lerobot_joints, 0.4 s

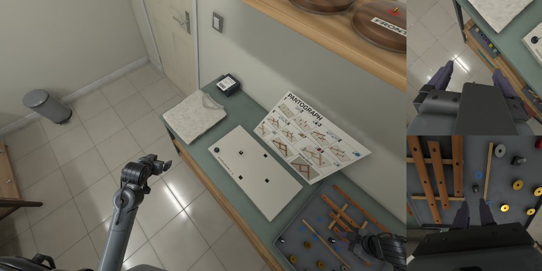R joints 52 94 -99 100 -43 -4 28, 237 -583 91, 0 0 -100, -91 42 0, 26. L joints -27 -1 3 133 -3 -78 0, 369 260 163, 47 2 -88, 1 -100 -2, 94. Torso joints 572. Base. Camera 220 14 864, 42 10 -90, 23 -97 0
{"right_j1.pos": 52.1, "right_j2.pos": 94.0, "right_j3.pos": -99.3, "right_j4.pos": 99.6, "right_j5.pos": -42.8, "right_j6.pos": -4.4, "right_j7.pos": 28.0, "right_grip.pos": 28, "left_j1.pos": -26.7, "left_j2.pos": -1.5, "left_j3.pos": 3.2, "left_j4.pos": 132.7, "left_j5.pos": -3.2, "left_j6.pos": -77.9, "left_j7.pos": -0.1, "left_grip.pos": 100, "t1.pos": 572.2, "forward.pos": 0.0, "left.pos": 0.0, "turn_left.pos": 0.0}

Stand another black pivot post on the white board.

{"right_j1.pos": 50.0, "right_j2.pos": 93.0, "right_j3.pos": -101.0, "right_j4.pos": 96.4, "right_j5.pos": -38.7, "right_j6.pos": -3.3, "right_j7.pos": 25.5, "right_grip.pos": 28, "left_j1.pos": -26.7, "left_j2.pos": -1.3, "left_j3.pos": 3.1, "left_j4.pos": 132.7, "left_j5.pos": -3.1, "left_j6.pos": -77.9, "left_j7.pos": 0.1, "left_grip.pos": 100, "t1.pos": 572.2, "forward.pos": -0.1, "left.pos": -0.1, "turn_left.pos": 0.0}
